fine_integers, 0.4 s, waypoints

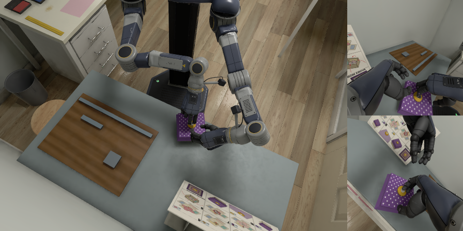R 499 168 107, 0 0 -100, 100 1 0, 44, tips 15 17 124, 23 76 125, 7 76 125, -10 40 66, -22 39 59. L 594 200 185, -49 -51 -70, -72 69 0, 28, tips 15 -26 124, 24 -69 125, 6 -68 125, -10 -40 66, -21 -39 60. Base. Camera 951 171 1020, -43 -9 -90, -22 98 1
49865,16793,10651,22098,22314,-30,4409,1492,1700,12399,2345,7617,12517,653,7601,12497,-981,4041,6598,-2160,3930,5943,59370,19987,18477,9356,-21947,3896,2772,1471,-2567,12380,2372,-6861,12536,647,-6817,12494,-964,-4036,6637,-2133,-3896,5966,0,0,0

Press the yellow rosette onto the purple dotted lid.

47414,16760,16429,21959,22401,49,4395,1503,1679,12400,2334,7600,12524,653,7620,12502,-989,4038,6594,-2125,3969,5855,59324,19897,18559,9413,-22026,3902,2712,1457,-2551,12381,2369,-6817,12534,645,-6822,12491,-967,-4034,6547,-2113,-3897,5973,-2,33,2
